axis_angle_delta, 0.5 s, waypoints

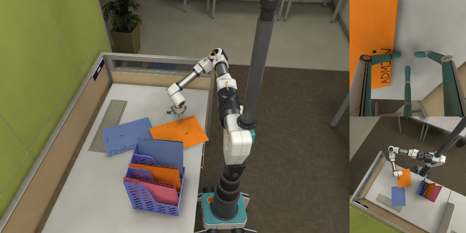R 291 -554 22, 1 -41 -91, 0 -91 41, 39, tips 0 -25 199, 23 13 200, -22 13 200. Base. Camera 282 764 1452, 2 -67 -74, -100 2 -4

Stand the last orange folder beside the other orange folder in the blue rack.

position: -6.9 9.1 -0.2; rotation: 0.22 0.03 -0.97 6.3; gripper: 4.1; thumb: 0.0 -0.4 0.1; index: 0.1 0.1 0.0; middle: 0.0 0.0 0.0
base: 0.0 0.0 0.0
